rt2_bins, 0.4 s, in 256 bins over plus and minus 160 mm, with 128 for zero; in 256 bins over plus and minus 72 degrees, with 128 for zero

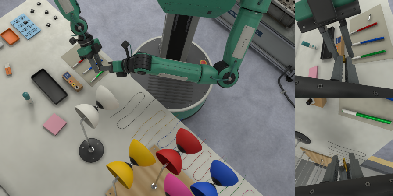R 354 -384 121, 54 43 -73, -84 37 -40, 23. L 361 -357 134, -10 -82 -57, -48 54 -69, 7. Camera 1059 -175 1437, -41 2 -91, -9 99 6

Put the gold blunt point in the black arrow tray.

0 128 128 128 128 128 128 254 128 128 128 128 128 128 254
